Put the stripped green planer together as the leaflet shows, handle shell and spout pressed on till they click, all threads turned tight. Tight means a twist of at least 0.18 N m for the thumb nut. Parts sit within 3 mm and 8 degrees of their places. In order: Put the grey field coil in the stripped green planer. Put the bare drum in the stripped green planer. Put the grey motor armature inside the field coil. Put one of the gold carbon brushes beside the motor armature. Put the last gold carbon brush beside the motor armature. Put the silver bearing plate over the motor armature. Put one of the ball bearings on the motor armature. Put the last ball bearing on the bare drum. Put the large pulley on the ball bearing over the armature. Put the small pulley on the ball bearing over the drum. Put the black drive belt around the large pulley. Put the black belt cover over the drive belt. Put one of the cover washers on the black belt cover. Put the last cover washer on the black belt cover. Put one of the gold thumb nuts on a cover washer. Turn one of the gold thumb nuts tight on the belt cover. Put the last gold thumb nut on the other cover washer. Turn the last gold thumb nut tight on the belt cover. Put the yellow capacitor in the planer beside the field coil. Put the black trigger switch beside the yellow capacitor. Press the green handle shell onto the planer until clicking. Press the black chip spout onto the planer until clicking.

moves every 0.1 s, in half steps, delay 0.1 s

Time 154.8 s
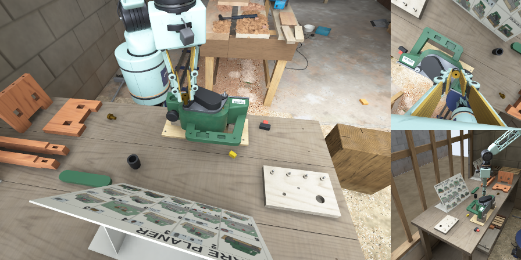C551 R490594365500600500402500480024e448444454

R500500500500568500500
R500500500500584500500
R500500500500586500500
R500500500500586500500
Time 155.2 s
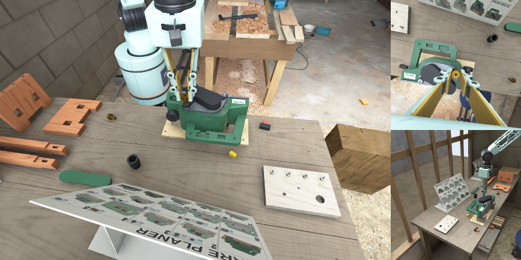C551 R490594365500600500404500527024e448444454

R500500500500584500500
R500500500500586500500
R500500500500586500500
R500500500500586500500
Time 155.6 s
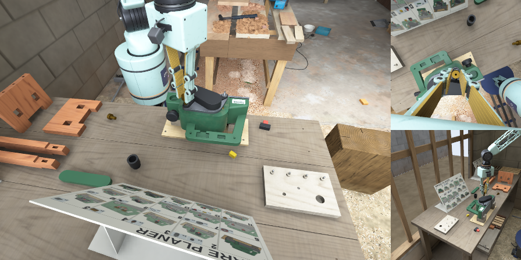C551 R490594365500600500437500578024e448444454

R500502500500586500500
R500502500500586500500
R500502500500586500500
R500502500500586500500
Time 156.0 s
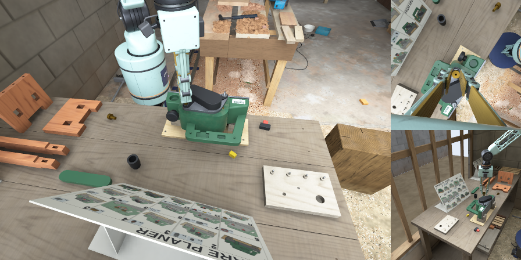C551 R490594365500600500494500600024e448444454

R500502500500586500500
R500502500500586500500
R500500500500586500500
R500500500500586500500
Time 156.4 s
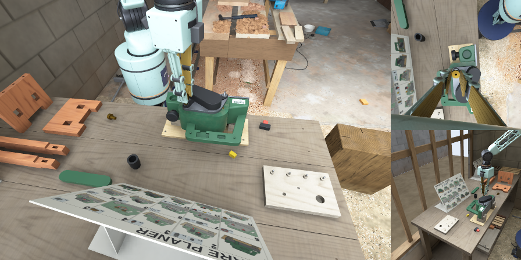C551 R490594365500600500546500589024e448444454

R500500500500586500500
R500500500500586500500
R500500500500584500500
R500500500500584500500
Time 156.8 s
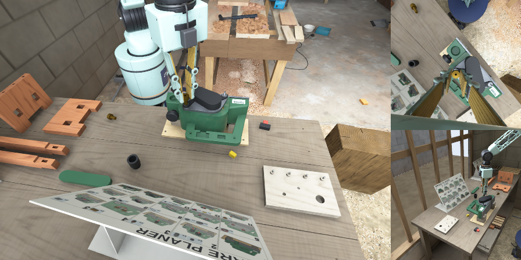C551 R490594365500600500593500538024e448444454

R500500500500586500500
R500500500500586500500
R500500500500586500500
R500500500500586500500
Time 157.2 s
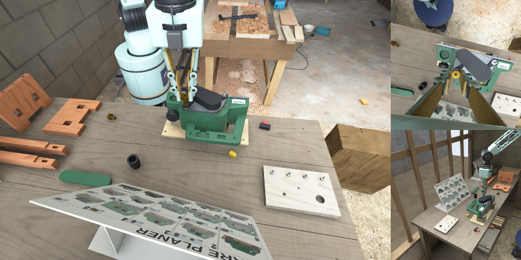C551 R490594365500600500597500478024e448444454

R500500500500586500500
R500500500500586500500
R500500500500586500500
R500500500500586500500
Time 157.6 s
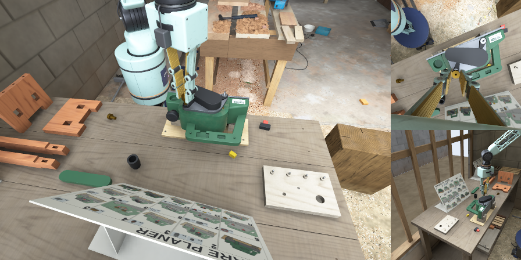C551 R490594365500600500566500425024e448444454

R500500500500586500500
R500500500500586500500
R500500500500584500500
R500500500500586500500
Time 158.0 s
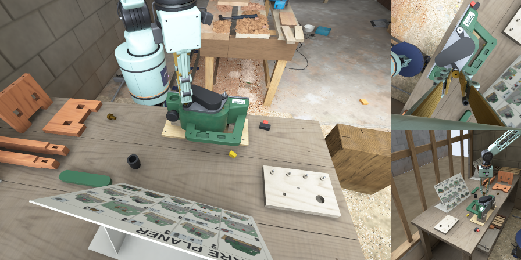C551 R490594365500600500511500401024e448444454

R500500500500586500500
R500500500500586500500
R500500500500586500500
R500500500500586500500
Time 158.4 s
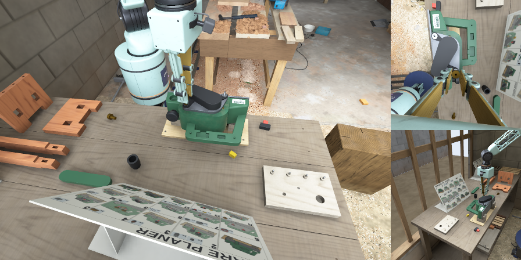C551 R490594365500600500458500409024e449444454

R500500500500570500500
R500500500500538500500
hold
hold
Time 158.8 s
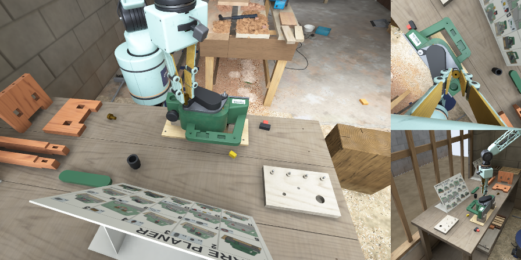C551 R490594365500600500421500439024e448444454

R500500500500500500510
R500500500500500500508
hold
hold
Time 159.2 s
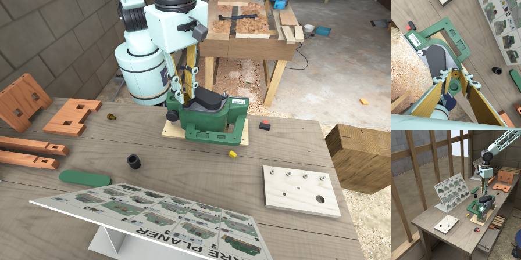C551 R490594365500600500421500439032e448444454

R500500500500496500500
R500500500500468500500
R500500500500436500500
R500500500500418500500
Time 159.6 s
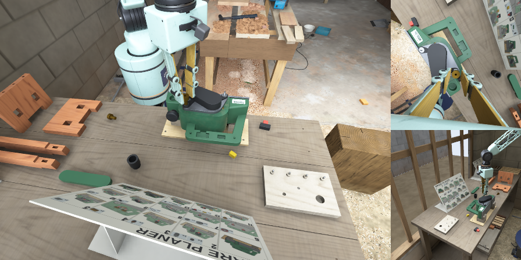C551 R490594365500600500431500428033e448444454

R500500500500414500500
R500500500500414500500
R500500500500414500500
R500500500500414500500
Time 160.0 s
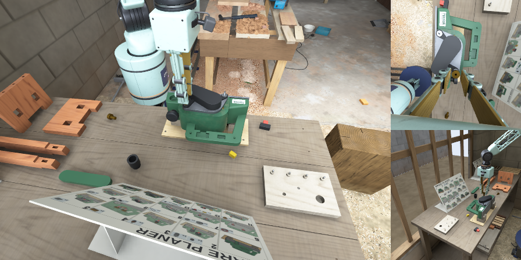C551 R490594365500600500493500400033e448444454

R500500500500414500500
R500500500500414500500
R500500500500414500500
R500500500500416500500
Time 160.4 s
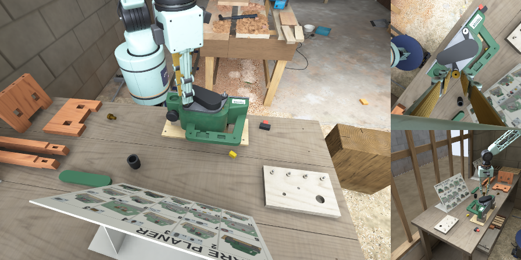C551 R490594365500600500546500411033e448444454

R500500500500416500500
R500500500500414500500
R500500500500414500500
R500500500500414500500
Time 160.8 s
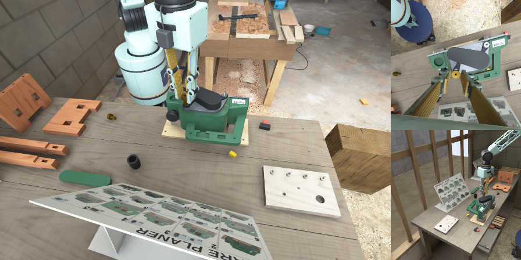C551 R490594365500600500589500454033e448444454

R500500500500416500500
R500500500500414500500
R500500500500414500500
R500500500500414500500
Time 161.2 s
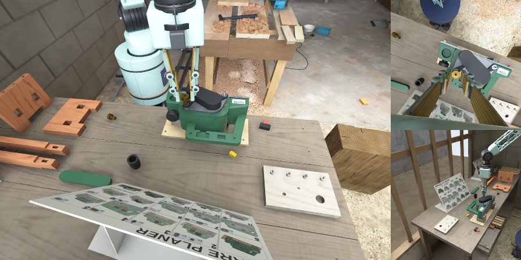C551 R490594365500600500599500513033e448444454

R500500500501414502500
R500500500501414502500
R500500500500416500500
R500500500500416500500
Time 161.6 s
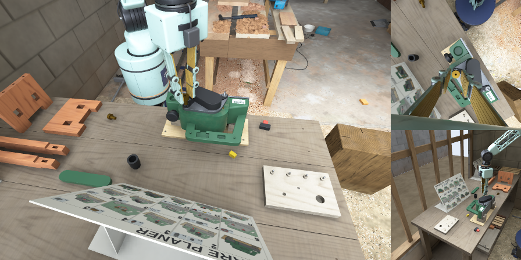C551 R490594365500600500567500574033e449444454

R500500500500414500500
R500500500500414500500
R500500500500414500500
R500500500500414500500
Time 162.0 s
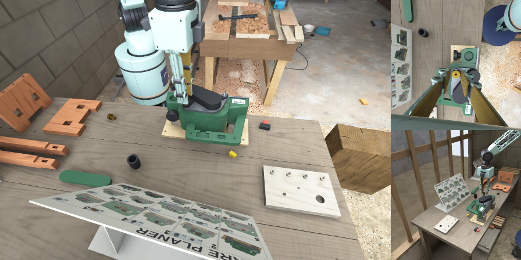C551 R490594365500600500512500599033e448444454

R500500500500414500500
R500500500500414500500
R500500500500416500500
R500500500500416500500
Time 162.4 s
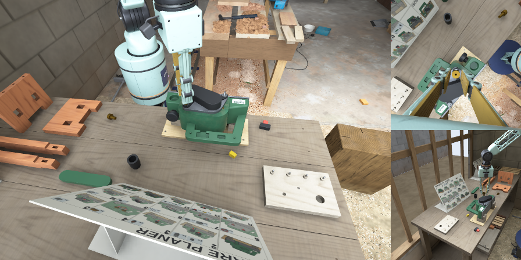C551 R490594365500600500452500588033e449444454

R500500500500414500500
R500500500500414500500
R500500500500414500500
R500500500500416500500
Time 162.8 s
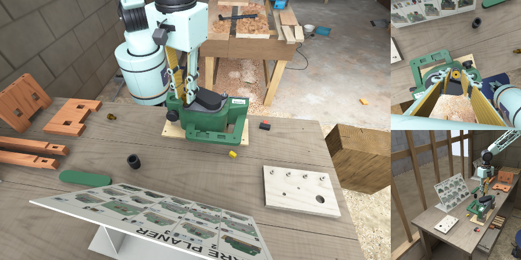C551 R490594365500600500410500544033e448444454

R500500500500414500500
R500500500500414500500
R500500500500424500467
R500500500500456500500
